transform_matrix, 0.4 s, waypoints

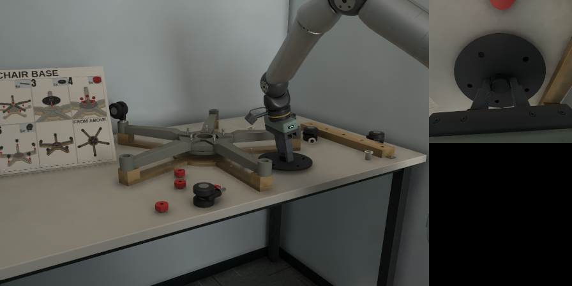R 557 -104 25, -12 -19 -97, 84 -55 0, 33. Camera 75 974 427, 54 -79 -30, -82 -57 1
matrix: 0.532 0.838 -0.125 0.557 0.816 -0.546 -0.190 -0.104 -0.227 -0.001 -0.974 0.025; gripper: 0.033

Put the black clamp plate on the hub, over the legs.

matrix: 0.232 0.971 -0.051 0.617 0.952 -0.238 -0.191 -0.082 -0.198 -0.004 -0.980 0.118; gripper: 0.000
